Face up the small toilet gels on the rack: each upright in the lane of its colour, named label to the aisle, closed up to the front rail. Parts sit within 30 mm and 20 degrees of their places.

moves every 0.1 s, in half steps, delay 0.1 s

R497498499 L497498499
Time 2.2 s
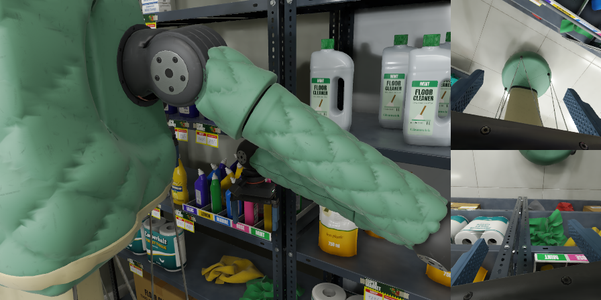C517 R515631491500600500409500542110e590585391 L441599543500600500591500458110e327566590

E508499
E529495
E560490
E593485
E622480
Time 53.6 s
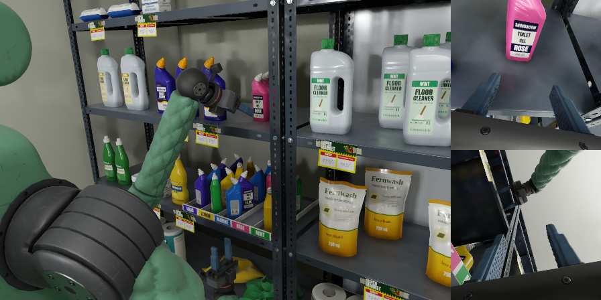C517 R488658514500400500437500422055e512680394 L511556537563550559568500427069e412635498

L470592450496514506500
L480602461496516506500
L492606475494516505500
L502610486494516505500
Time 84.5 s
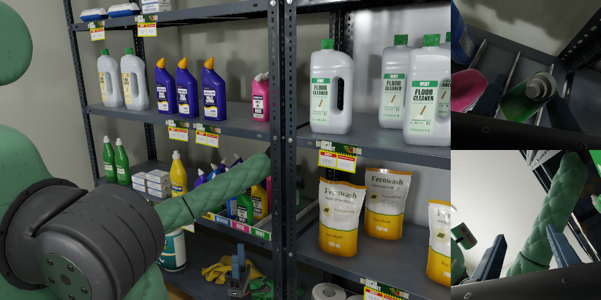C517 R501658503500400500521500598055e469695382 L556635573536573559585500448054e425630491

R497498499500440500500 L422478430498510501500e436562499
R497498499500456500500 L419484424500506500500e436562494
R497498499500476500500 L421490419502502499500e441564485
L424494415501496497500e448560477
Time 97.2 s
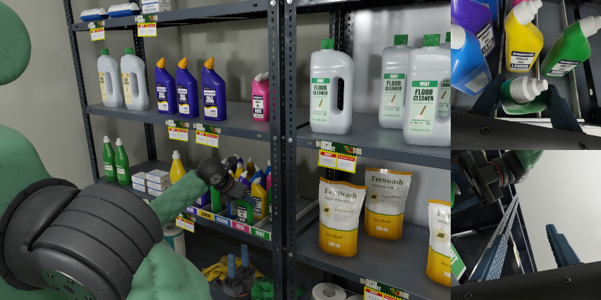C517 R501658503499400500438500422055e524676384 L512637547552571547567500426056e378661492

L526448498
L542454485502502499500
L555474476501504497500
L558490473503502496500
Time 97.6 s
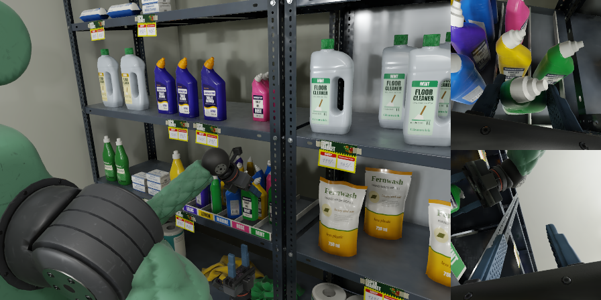C517 R501658503499400500438500422055e524676384 L517630547553571547567500426056e386656494

L554498473503502496500
L537500479
L514498488
hold
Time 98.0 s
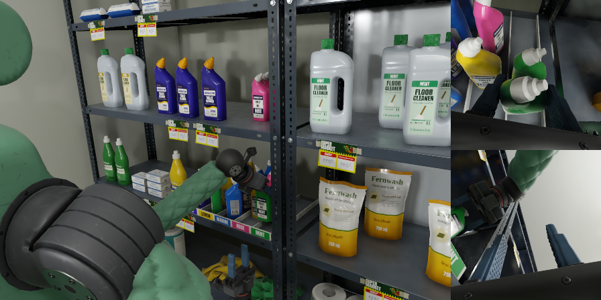C517 R501658503500400500438500422055e524676384 L530629542555569547566500424056e394655492

hold
hold
L510508497
L521522496
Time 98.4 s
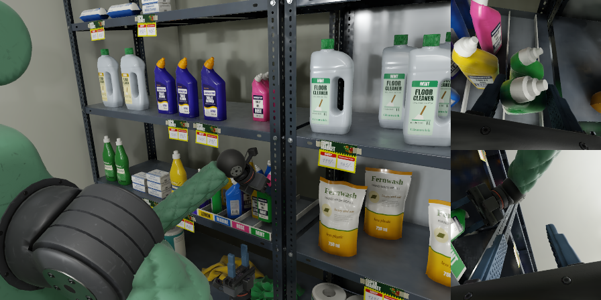C517 R501658503499400500438500422055e524676384 L530629542555569547565500424056e394655492

L520534499499498503500
L510536506497496504500
L501528506
L496512502500498500514
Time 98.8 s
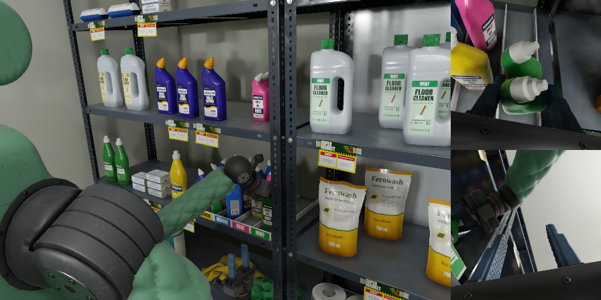C517 R502658503500400500438500422055e524676384 L534636542553570547566500425056e396655489

hold
hold
hold
hold
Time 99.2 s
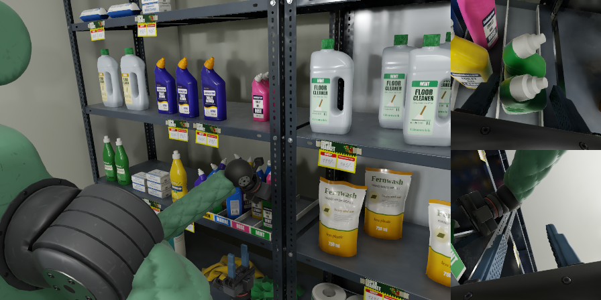C517 R501658503499400500438500422055e524676384 L534638542552571548567500426070e396656489

hold
R485496510 L487486487500502500500
R471496522503500501500 L472478476500504500500e483504506
R455496534 L454474476e470508506
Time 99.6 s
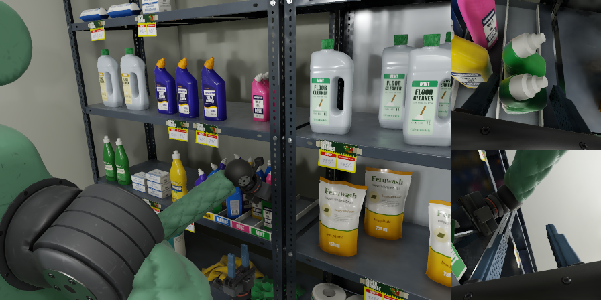C517 R501658504499400500438500422055e523677385 L533637541553571547567500426070e395656489

R443496542500500500500 L441476485501502497503e461514506
R439496547 L426484499501500497500e445518507
R439498544 L413492515502498499500
R452496538 L404496531502496499500
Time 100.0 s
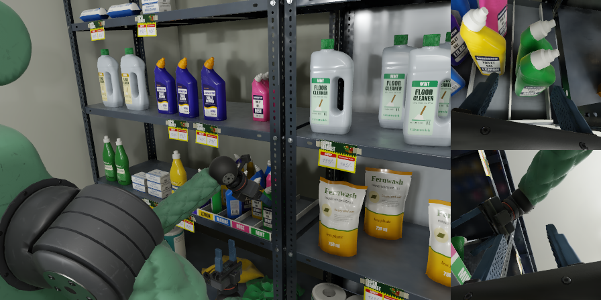C517 R490658513500400500438500422055e515678394 L521633539554570547566500425073e386660490

R464496527e475496539 L400500542501496497500
R479496513 L399504549501496497500
L402506554502496499500
L407508556502496499500
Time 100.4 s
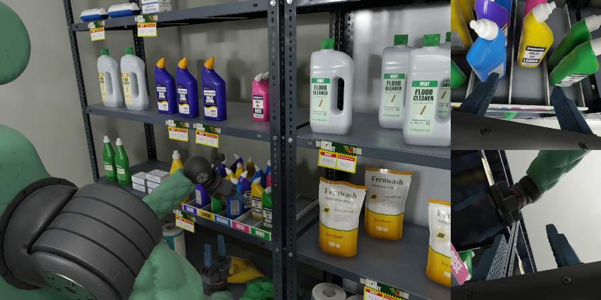C517 R482658519500400500437500422055e510678401 L503633546554569549567500426073e369664492

L410508557502496499500
L418508555502496499500
L427506550
L444504540500498500500
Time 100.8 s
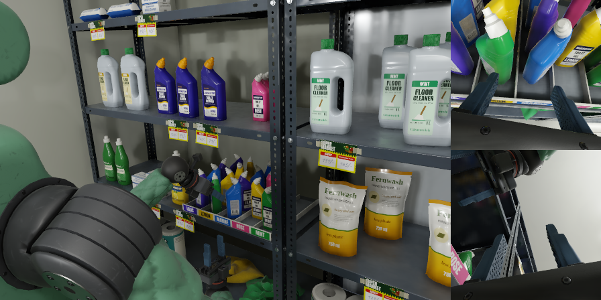C517 R482657519500400500437500422055e510678401 L482636559553567552570500428073e352665493

L463502528
L482500514
L493498504502498499500
hold
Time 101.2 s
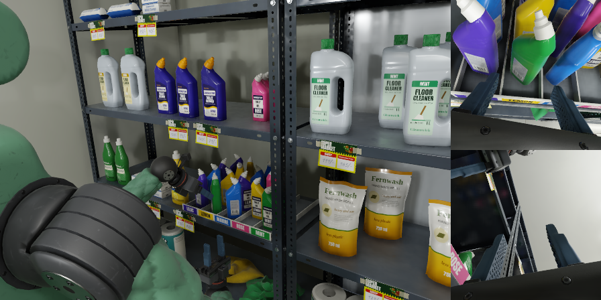C517 R482657519500400500437500422055e510678401 L473637566553567552570500429073e345665494

L501498497500500500500
hold
hold
hold
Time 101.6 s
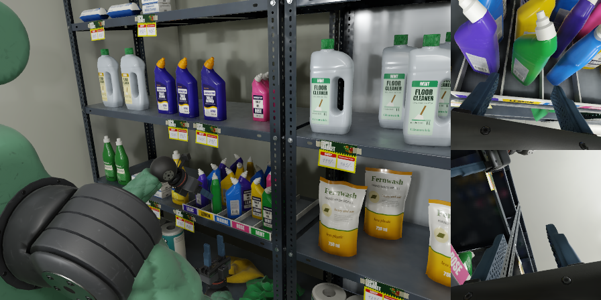C517 R482657519500400500438500422055e510678401 L473637566553567552571500429073e345665494

hold
L500496496
R501496497
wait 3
L515498512504500498500
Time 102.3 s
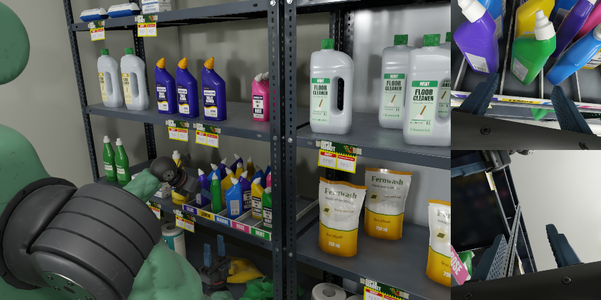C517 R482657519500400500438500422055e511678400 L473637566552567552571500429073e345665494

L530500528506500495500
L544500543507500492500
L549500549507500492500
L549500547508500494500
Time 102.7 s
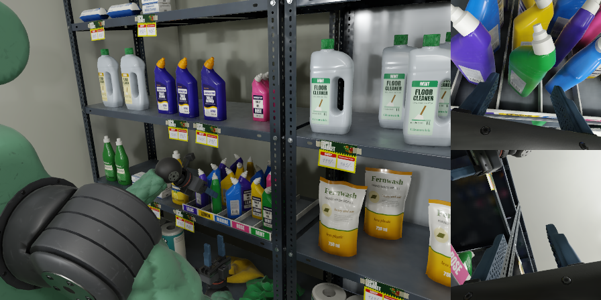C517 R482657519500400500437500422055e511678400 L478638572555564554571500429073e349664495

L540502538508500494500e530488511
L522500520
hold
hold
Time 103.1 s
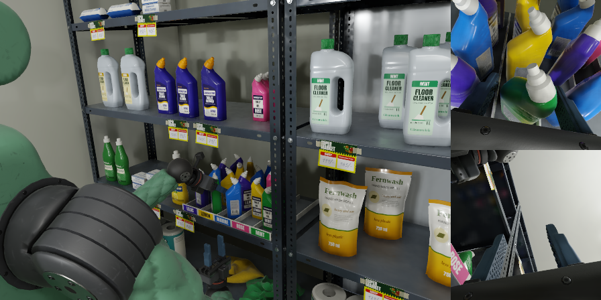C517 R482657519500400500438500422055e511678400 L487639580557559557571500429073e355662497

R499498498 L498496496500500500460
L499496498500500500460
L499498498500500500460
L499498498500500500490
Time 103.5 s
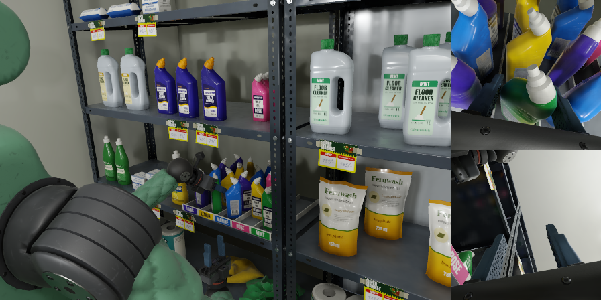C517 R482657519500400500437500422055e511678400 L487639580557559557571500429058e355662497

R499496498500504500500 L498496496500500500490
R499496498500520500500 L494482492500500500490
R499498498500542500500 L486466482502500499490
R498498496500568500500 L484452463
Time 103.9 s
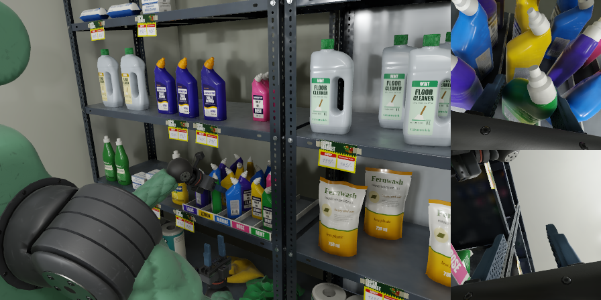C517 R482657519500400500433500426055e510679400 L486638579557559557571500429056e355662497

R496496497500584500500 L483448444
R499496498500576500500e455516500 L488454423
R499498498500556500500 L493470407500498500500
R501498497500532500500 L500484394
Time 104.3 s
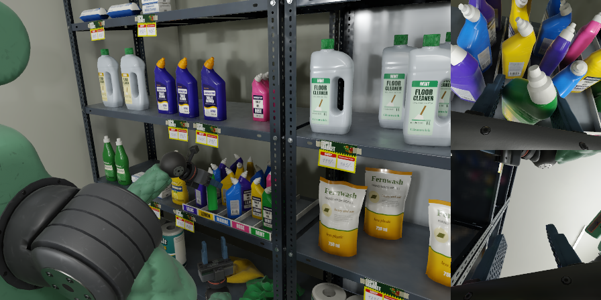C517 R482657519500400500405500470055e501683397 L483629569557558557571500429056e353663496

L503492386
L507498385
L508506388
L511508394e512526467
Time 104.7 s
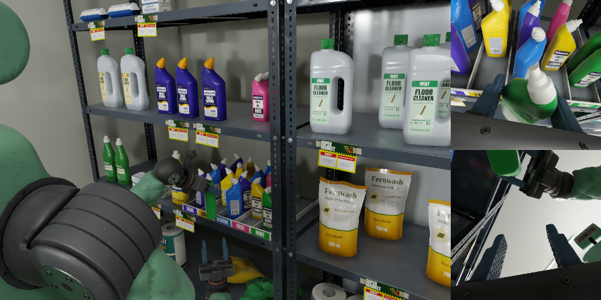C517 R482657519500400500401500484055e499684397 L483627546557558558571500430056e354669488

L511508407498502501500
L509508428
L506506450
L503502471
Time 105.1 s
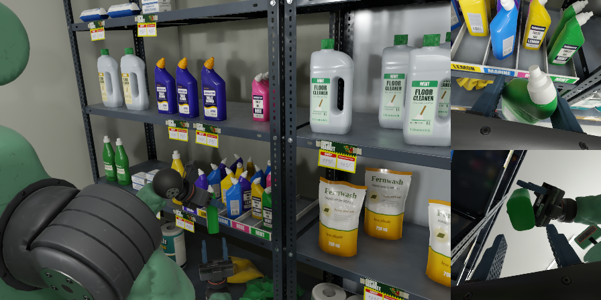C517 R482657519500400500401500483055e499684397 L486630527557559557571500429056e356674481

hold
L499496498
hold
R497492499
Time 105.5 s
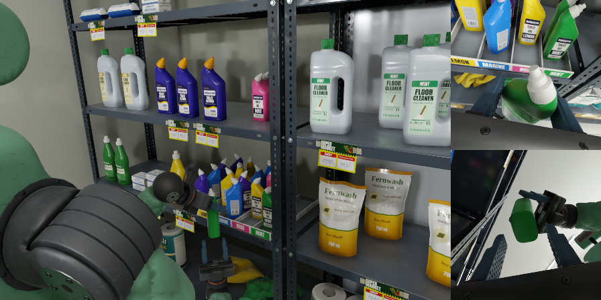C517 R482657519500400500401500483055e499684397 L486630523557559557571500429056e357675479

R500460500
R502428499
R504416498e521490501
R501428497e518490504
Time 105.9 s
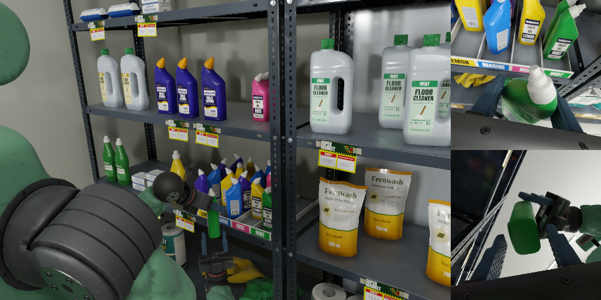C517 R482648519500400500401500483055e501684396 L486630523557559557571500429056e357675479

R499458498e508494507
Re500498509
hold
R499498498500500500460
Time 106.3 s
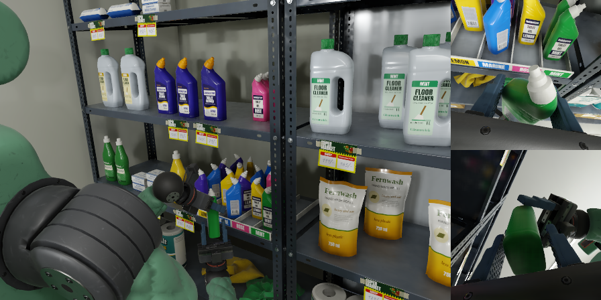C517 R483641519500400500401500483055e504683395 L486630523557559557571500429056e357675479

R499496498500500500460
R499496498500500500460
R497498499500500500460
R497498499500500500490
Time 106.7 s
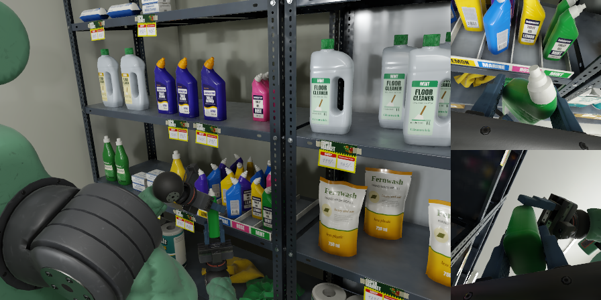C517 R483641519500400500401500483036e504683395 L486630523557559557571500429056e357675479

R497498499500500500490
R499496498500500500490 L499496498500500500522
hold
hold
R497496499
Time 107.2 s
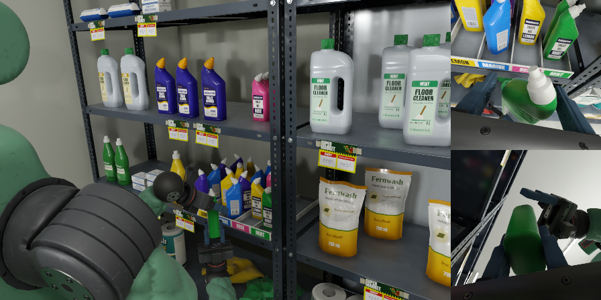C517 R483641519500400500401500483036e504683395 L487630523557559557571500429078e357675479

R497496499502504499500 L497498499502500499500
R497496499500522500500 L497496499503496496500
R499496498500544500500 L497496499506492495500
R498496496500572500500 L499494498510486493500
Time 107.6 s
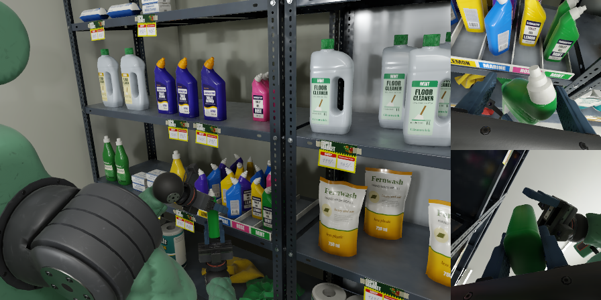C517 R483641519500400500401500490036e502683395 L486630523557558558571500430078e357675479

R499494498500594500500e435522499 L498494501511482490500
R497496499500602500500 L498494501511482490500
R497496499501604502500 L496492502513482491500
R497496499501604502500 L496492502512484492500
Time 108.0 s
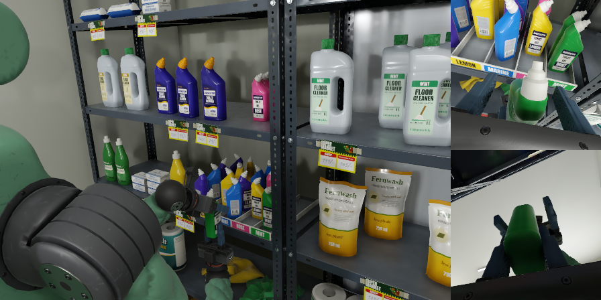C517 R483641519499400500419500558036e489688393 L486629524552549570580500440078e358678475

R497496499501604502500e416512511 L497494499508490494500
R499496498500604500500 L499496498503494496500
R499496498500604500500
R499496498501604502500 L499498498
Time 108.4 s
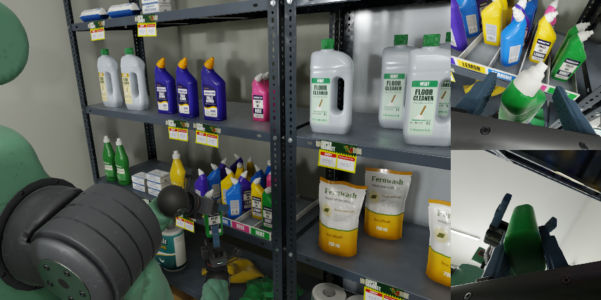C517 R483641519499400500482500598036e471692393 L486629524549544575584500446078e359680471

R499496498501600502500e421496522
R499496498501584502500e463496515
R499494498500562500500e490496512
R501496497500534500500
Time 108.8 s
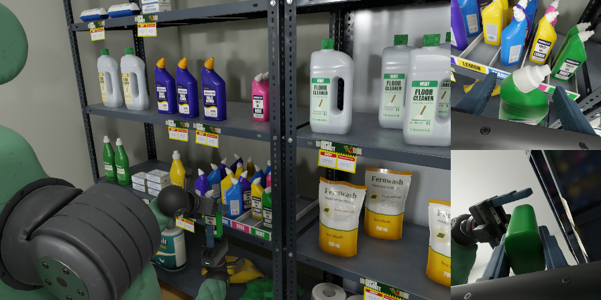C517 R482641519500400500542500591036e456692396 L486629524549544575584500446078e360680471

hold
hold
L499496498502500499460
L499496498502500499460
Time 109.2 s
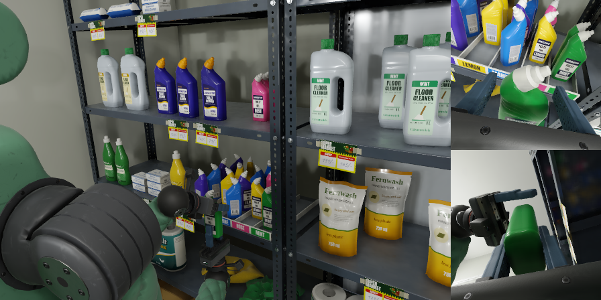C517 R483641519500400500555500584036e455692396 L486629524549544575584500446078e360680471

L499498498500500500460
L501498497500500500460
L499498498501500502490
L499498498501500502490
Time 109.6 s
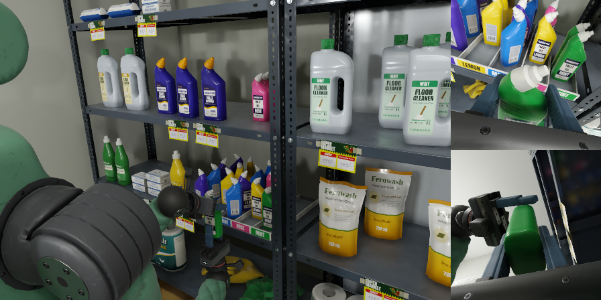C517 R483641519500400500555500584036e455692396 L486629524549543576584500446057e359680471

R499494498500500500519 L499498498500500500490
hold
hold
hold
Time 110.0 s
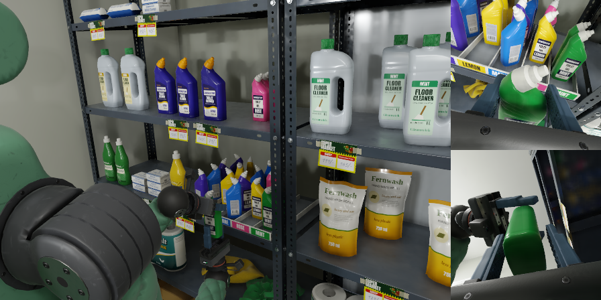C517 R482641519500400500555500584054e455692396 L486629524549544576584500446056e359680471

R499504498
R499528498
R501556497
R501574497
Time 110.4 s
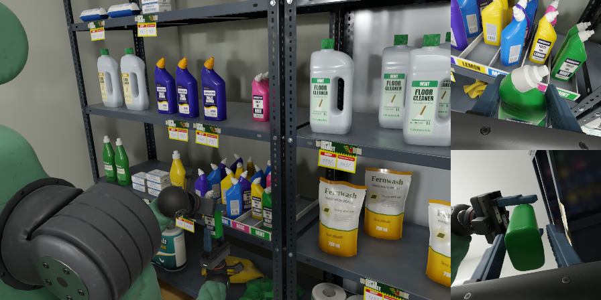C517 R482645519500400500555500584055e455692396 L486629524549544576584500446055e359680471

R499576498
R499544498
R499514498
hold
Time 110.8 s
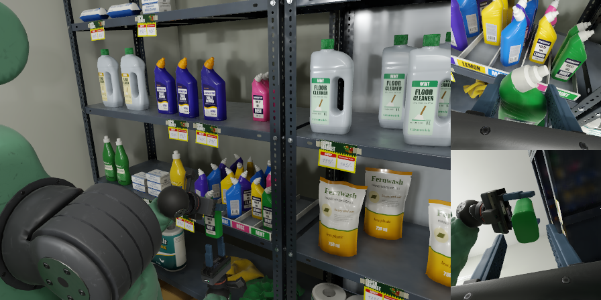C517 R483658519500400500555500584055e455691397 L486629524549544576584500446055e359680471

hold
L513494500
L531490504500502500500
L553488507502504499500e539482520
L570486509502506499500
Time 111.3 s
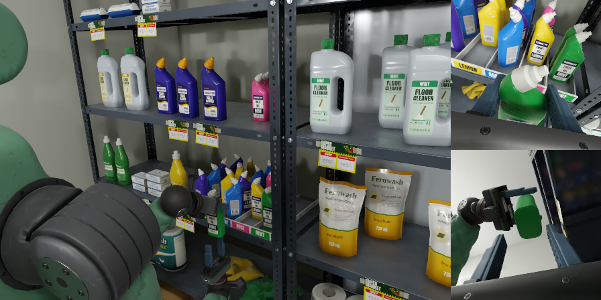C517 R483658519500400500555500584055e455691397 L489628525549544575584500445055e362679472

L584484516504506498500
L591484521504508498500
L595486524505508497500
L591490525504508496500e558468522
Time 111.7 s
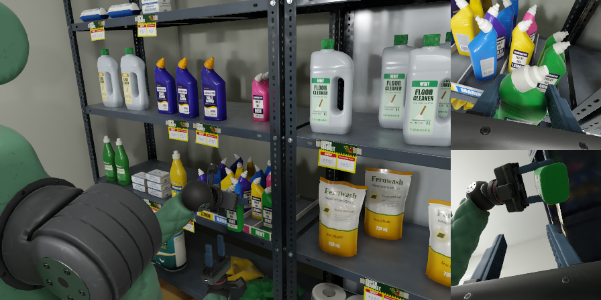C517 R483658519500400500555500584055e455691397 L506626529553542574581500442055e375674476

L582500526504506496500
L569508521504506498500
L547524514498504501500
L527534509495502503500
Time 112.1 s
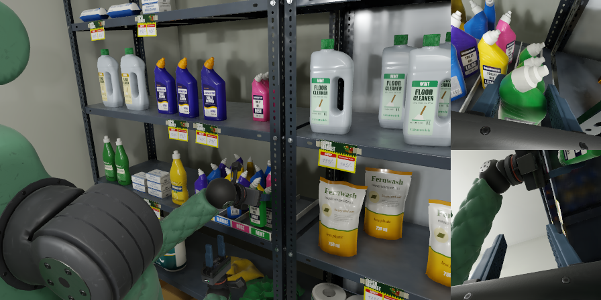C517 R483658519500400500555500584055e455691397 L523626534557538573579500439055e386669478

L509538504494502505500
L500536504494502505500
L496524502
L497510499498500501514
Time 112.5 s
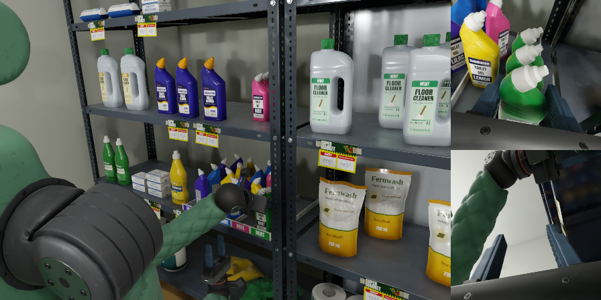C517 R483658519500400500555500584055e455691397 L529634536557542570578500437055e387669477

L497500499
Le499496507
hold
hold
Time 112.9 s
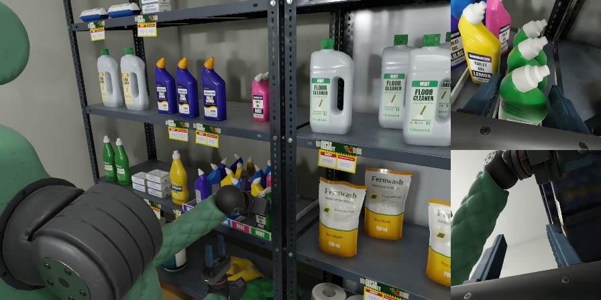C517 R483658519500400500555500584055e455691397 L528637536557544570578500437069e387669477

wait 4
L497496499
hold
hold
R488496506e508494516 L487490484500502500500
R477496516e507492523 L473484469498506501500
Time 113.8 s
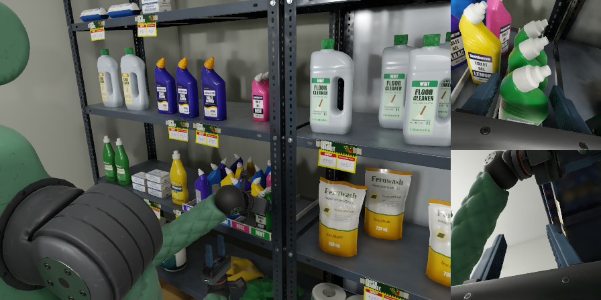C517 R483658519500400500555500584055e455691397 L528637536556544570578500437069e387669478

R465496524e520490530 L459480463497506504500
R456498529e519488533 L448480468496504504503
R460496527e506488535 L434482489496500504500
R471496522 L420488514494498505500
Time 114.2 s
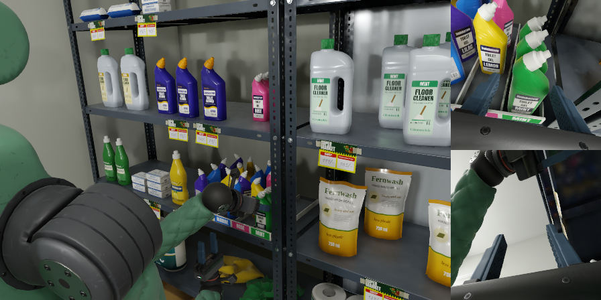C517 R475658525500400500555500584055e458690401 L519633529558547567575500434072e381671478

R483498511 L409492537493496504500
L408496553493494504500e437498525
L413498567494492505500e438490533
L420500576494492505500
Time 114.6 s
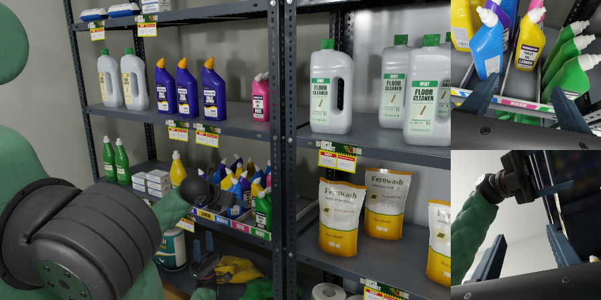C517 R472658527500400500555500584055e456689403 L500632539554552566578500437072e369672481

L428502584494494505500
L436504591494496505500
L449506593494496505500
L458506595494496505500
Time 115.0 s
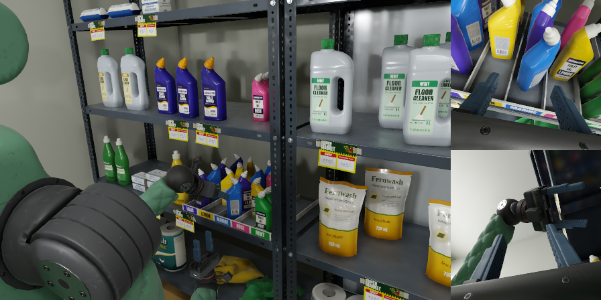C517 R472658527500400500555500584055e456689403 L485634557549557565580500440072e358669487

L479508587494496505500
L498510575496496504500e510470533
L514508558497498504500
L520508539497500504500
